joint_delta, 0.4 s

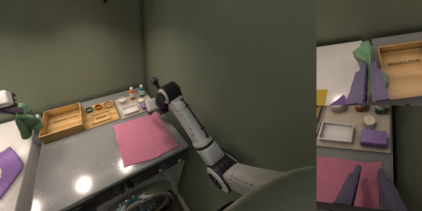R joints 28 12 -10 101 9 -92 14, 607 -249 59, 57 -3 -82, -4 -100 0, 35. L joints 97 34 -108 59 -100 45 -145, 767 297 157, 66 0 -75, 1 -100 0, 8. Torso joints 396. Head -27 40. Camera 146 -39 525, 68 -35 -64, -46 -89 0

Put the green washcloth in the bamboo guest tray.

R500500500500501500500500 L456393484451434477608497 E501499
